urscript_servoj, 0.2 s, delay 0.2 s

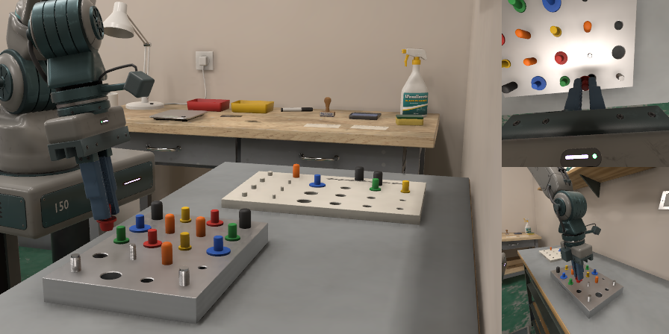R joints 15 23 -28 119 32 37 -75, 428 -262 90, 18 3 -98, 15 -99 0, 10. Torso joints 514. Camera 941 -878 315, -44 87 -22, 89 45 0
servoj([0.2639, 0.4086, -0.4973, 2.0842, 0.5602, 0.6483, -1.3087])
rq_move(231)
set_torso([0.514])

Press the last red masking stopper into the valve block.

servoj([0.3002, 0.4269, -0.4899, 2.0721, 0.5729, 0.6466, -1.3454])
rq_move(254)
